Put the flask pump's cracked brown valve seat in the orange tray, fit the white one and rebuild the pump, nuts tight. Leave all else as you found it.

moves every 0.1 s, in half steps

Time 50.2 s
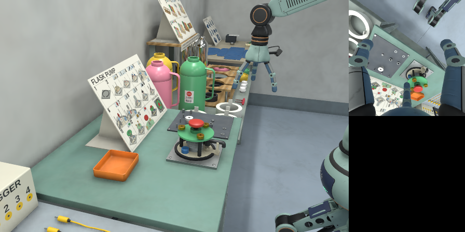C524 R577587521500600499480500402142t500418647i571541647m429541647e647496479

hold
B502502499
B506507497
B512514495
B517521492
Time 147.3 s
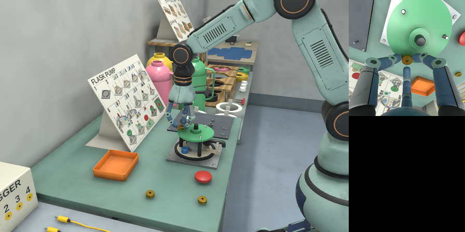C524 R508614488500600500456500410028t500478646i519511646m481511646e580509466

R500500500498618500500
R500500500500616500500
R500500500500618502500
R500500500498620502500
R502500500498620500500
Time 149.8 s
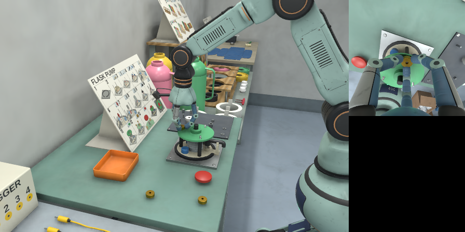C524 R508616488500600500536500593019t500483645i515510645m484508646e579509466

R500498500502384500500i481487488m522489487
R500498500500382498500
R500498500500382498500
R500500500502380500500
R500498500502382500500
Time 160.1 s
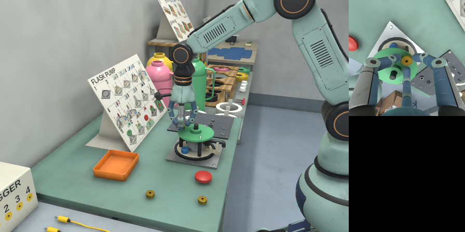C524 R508614488500600500521500598029t500477647i520511647m480511647e580509466

R500504500500618500500
R498506500500616500500
R500506500500616500500t500505500i496498500m505497500
R500506500500616502500
R500504500500610502500t500505500i495498500m505497500
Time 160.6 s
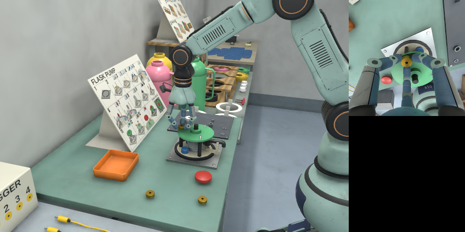C524 R508616488500600500597500524023t500480647i517510647m483510647e579509466

R500502500500568500500t500501500i495497500m501499499
R500502500500526500500t500504498i496498498m505496497
Rt500508496i491495495m510493494
Rt500512495i486493492m515490492
R500500500500490500500t500508497i491495495m510493495
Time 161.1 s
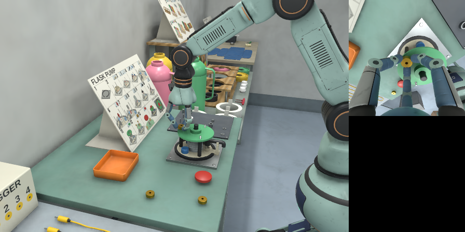C524 R508616488500600500600500494020t500481646i516509646m485509646e579509466

R500500500500450500500
R500500500500406500500
R500500500500386500500t500508496i491494495m511494495
R500500500500384500500t500510496i490493495m513494494
R500500500502382498500t500511495i488492494m514493493
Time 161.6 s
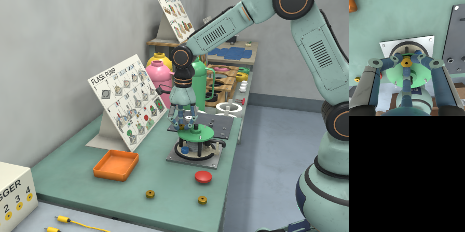C524 R508616488500600500574501568020t500481646i515509646m484509646e579509466

R500500500502380498500i488492493m515492493
R500500500500382500500
R500500500500382500500
R500500500500382500500
R500500500500382500500
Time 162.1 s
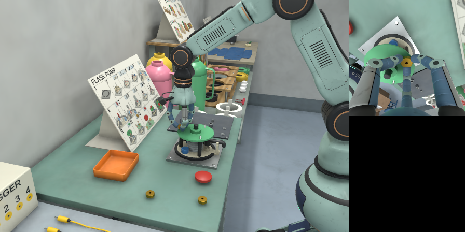C524 R508616488500600500471500596020t500482646i515509646m484509647e579509466

R500500500502384500500
R500500500502384500500
R500500500502380498500
R500500500500382498500
R500500500500382498500
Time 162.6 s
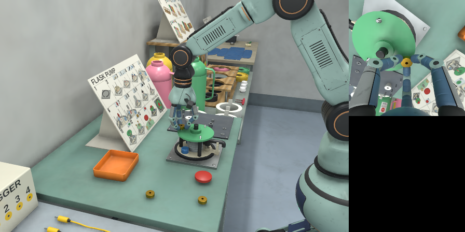C524 R508616488500600500401500516020t500482646i515509646m484509647e579509466

R500500500500382500500
R500500500502382500500
R500500502502382500500
R500500500500382500500
R500500500500382498500i488491493m515493492
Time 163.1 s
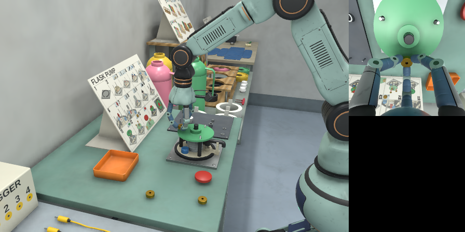C524 R508616488500600500442500419020t500482646i515509646m484509647e579509466

R500500500502382498500
R500500500502382500500
R500500500500382500500
R500500502500380500500t500508497i491494496m511494495
R500500502502382500500t500503499i497498499m504498499
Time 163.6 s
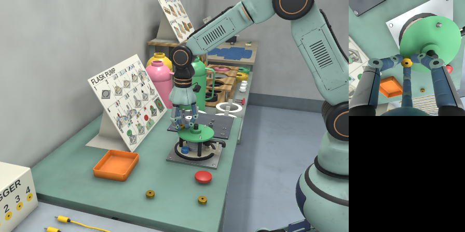C524 R508616488500600500537500407020t500482646i516509646m485509647e579509466

R500498500502398500500t500499500i501500500m499500500
R500498500500480500500t500497500i503501500m498501500
R500496500500568500500t500497499m498502499
R500494500500612500500t500498500
R500494500498618500500t500499500
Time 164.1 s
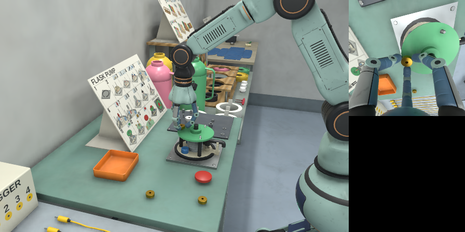C524 R508615488500600500542500409027t500478646i519510646m482511647e580509466

R500496500498618500500i501501500m498501500
R500496500500618500500
R500498500500618500500t500499500
R500500500498618502500m499500500
R500502500498618502500
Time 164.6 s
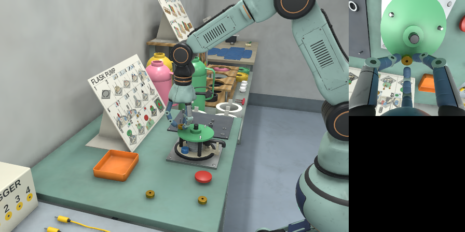C524 R508614488500600500437500422029t500477646i519511647m480512647e580509466

R500500500500618500500
R500500500500618500500
R500500500498618500500
R500500500498618500500
R500500500500618502500
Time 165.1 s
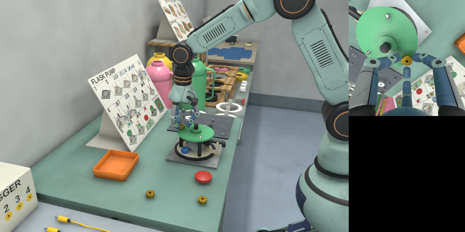C524 R508614488500600500401500511030t500477646i519511647m480512647e580509466

R500500500500618502500
R500500500498620500500
R500500500498618500500
R500500500500616502500
R500500500500618502500
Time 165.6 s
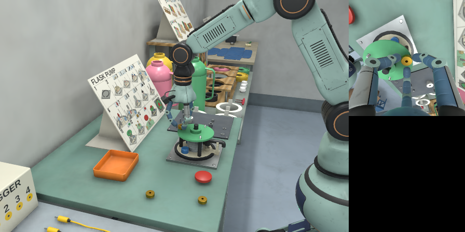C524 R508614488500600500477500597030t500477646i519511647m480512647e580509466

R500500500498618500500
R500502500498618500500
R500504500500618500500
R500504500500618500500
R500506500500618502500t500505500i496498500m504497500
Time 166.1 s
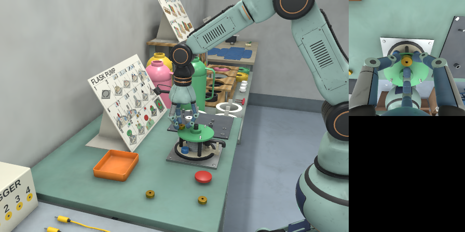C524 R508615488500600500577500564029t500477646i519511647m480512646e579509466

R502506500500618502500
R500504500500602500500i496498500m504497500
R500502500500518500500t500499500i499500500m505498500
R500502500500430500500t500504498i495497497m505497497
R500502500500390500500t500508497i490494495m510495495
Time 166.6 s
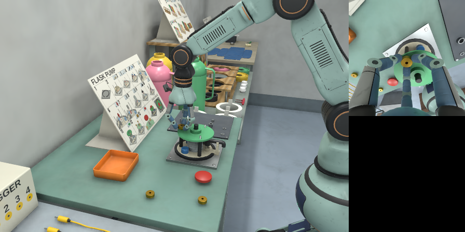C524 R508616488500600500595500530023t500480647i516510647m484509647e579509466

R498500500502382500500t500512495i486491492m513493492
R498500500502382500500i487491493
R500500500500382498500i488490493m513494493
R500498500500382498500
R500498500500382500500
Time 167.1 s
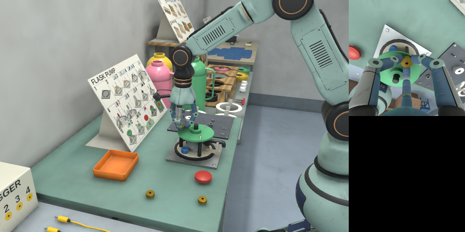C524 R508616488500600500527500596020t500482646i515510646m484508646e579509466

R500498500500380500500
R500500500502380500500
R500500500502382500500i489489494m513495494
R500498500500384498500
R500500500500382498500
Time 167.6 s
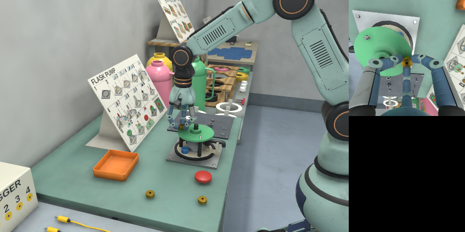C524 R508616488500600500425500566020t500482646i515510646m485509646e579509466

R500500500500382500500
R500498500502382500500
R500500500502382500500
R500500500502380498500
R500500500502382498500
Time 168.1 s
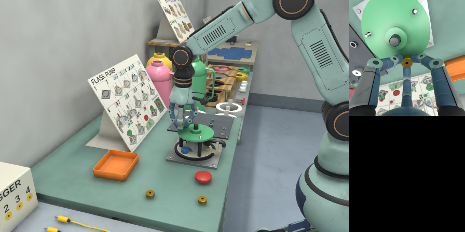C524 R508616488500600500412500452020t500482646i516509646m485509646e579509466

R500500500500382500500
R500498500500380500500
R500500500502382500500
R500500500502382500500
R500500500502380498500i487490492m511493494
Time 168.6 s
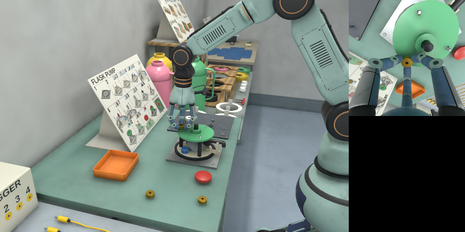C524 R508616488500600500505500400020t500482646i516509647m486509646e579509466

R500500500502382498500
R500500500500380500500
R500500500500390500500
R500500500500434500500
R500500500500478500500
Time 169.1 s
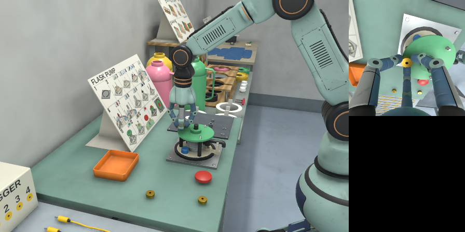C524 R508616488500600500584500446020t500482646i516508646m485509646e579509466

hold
hold
R500498500
R500496500
R500494500
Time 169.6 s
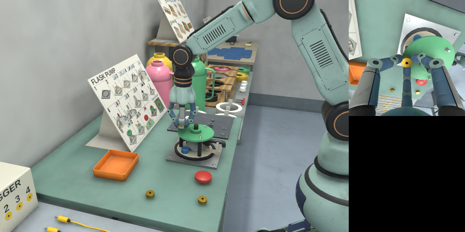C524 R508616488500600500585500448020t500482646i516508646m485509646e579509466

R500494500
R500496500
R500498500i487491492m510493494
hold
hold
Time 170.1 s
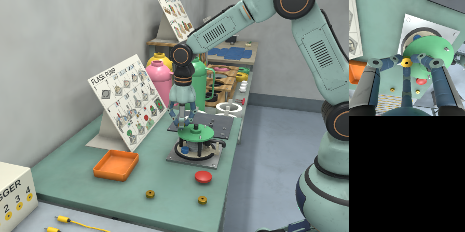C524 R508615488500600500585500448020t500481646i516508646m485508646e580509466

R500480498
R500460490500508500500
R498464464500532500500
R495484438500558500500
R492510418500574500500
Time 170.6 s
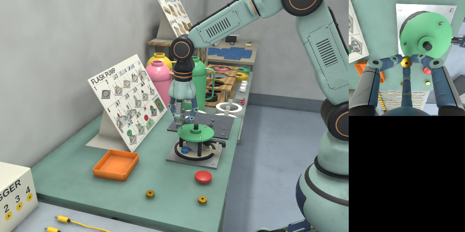C524 R507608481500600500571500429020t500481646i516508646m485508646e583507463

R491528405498586500500
R491536401498590500500
R493538402498590500500
R493540400498592502500
R491538399498592502500
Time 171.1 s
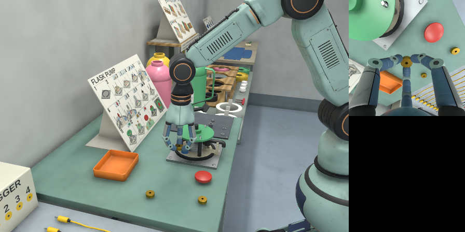C524 R505619452500600501487501401020t500481646i516509646m485508646e579508456

R491538401498590500500
R493538402498590500500
R493540408498584502500
R494544418498578502500
R495550442498556502500
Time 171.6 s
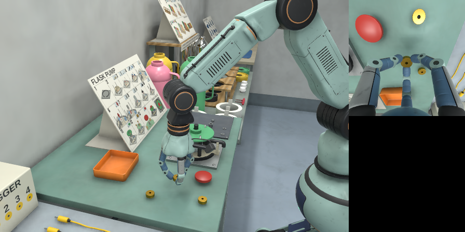C524 R503630427500600501422501438020t500481646i516509646m485508646e570514446

R496552470498530500500
R499542490498512500500
R500530498
R500514500
Ri488490493m510494495
